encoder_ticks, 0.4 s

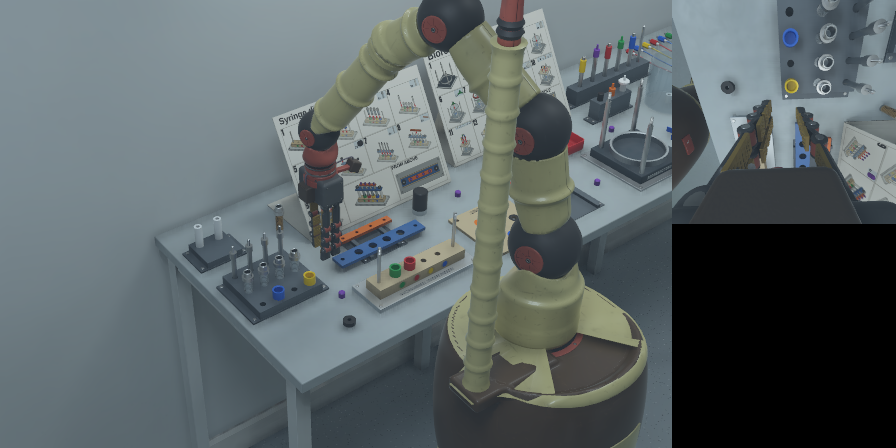R joints -20 11 28 105 -1 37 -72, 495 166 128, -1 -1 -100, 100 4 -1, 35. Torso joints 268. Base. Camera -969 1108 1460, 67 -45 -59, -56 -83 -1
1823,2171,2369,3240,2040,2466,1228,35,268,0,0,2048

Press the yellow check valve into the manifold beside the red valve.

1798,2239,2392,3196,2049,2412,1245,35,268,0,0,2048
